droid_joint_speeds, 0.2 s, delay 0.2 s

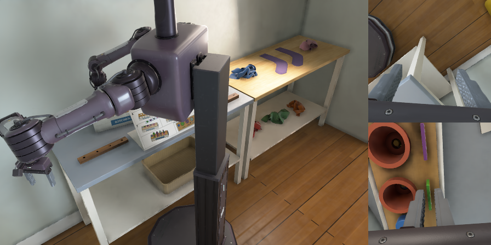R joints 77 26 -102 61 -68 -2 80, 568 -191 109, 0 0 -100, -73 69 0, 13. L joints 79 64 -99 92 -71 -5 43, 463 369 156, 0 0 -100, 96 28 0, 75. Torso joints 867. Base. Camera -375 843 985, 34 -73 -59, -92 -39 -4

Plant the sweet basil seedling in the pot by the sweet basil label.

[0.10, 0.72, -0.12, 0.77, 0.08, -0.06, 0.03, 0.55, -0.01, -0.01, 0.00, -0.01, 0.01, 0.00, 0.00, 0.32, 0.003, 0.000, 0.000, 0.00]
